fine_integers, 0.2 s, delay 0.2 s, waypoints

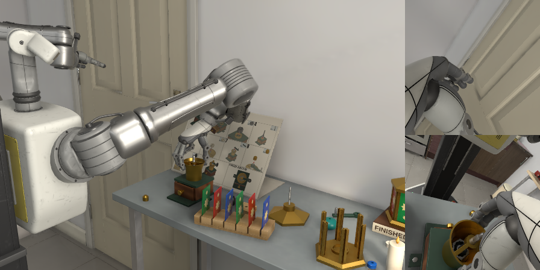R 559 -105 115, -1 -1 -100, -87 49 1, 63, tips 11 6 134, 26 86 136, 7 85 136, -11 47 60. L 576 421 405, 94 -4 -33, -5 -100 -2, 104, tips 9 10 133, 25 -112 135, 7 -113 135, -11 -113 131. Base. Camera -516 -1054 690, 73 61 -31, 64 -77 0
55920,-10547,11505,15790,-26987,41,6312,1136,633,13374,2644,8616,13570,707,8516,13554,-1072,4672,6025,57629,42054,40489,25443,-782,18133,10370,877,988,13310,2492,-11247,13484,653,-11253,13532,-1134,-11325,13128,0,0,0

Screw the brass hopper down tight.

55903,-10551,17175,15787,-27007,45,9509,945,-616,13379,2525,10385,13585,709,10666,13466,-1066,4426,6923,57591,42106,40494,25440,-789,18150,10370,878,986,13311,2493,-11248,13484,653,-11251,13532,-1134,-11325,13128,8,24,4
